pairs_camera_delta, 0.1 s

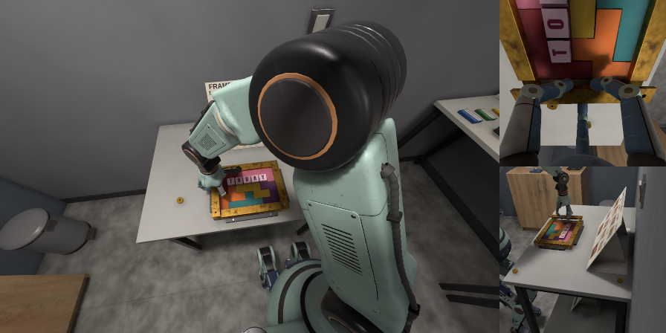R -129 83 653, -1 53 85, -38 78 -49, 36, tips 0 -25 146, 21 10 145, -25 14 146. Base. Camera 656, 0 -53 -85

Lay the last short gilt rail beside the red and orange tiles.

position x=+3 y=+1 z=+2 rotation rx=+0.0 ry=+0.4 rz=+0.6 grip=-15 thumb thumb_x=+0 thumb_y=+4 thumb_z=-1 index index_x=-5 index_y=+0 index_z=-2 middle middle_x=+8 middle_y=-5 middle_z=-3 | base forward=+0 left=+0 turn_left=+0.0
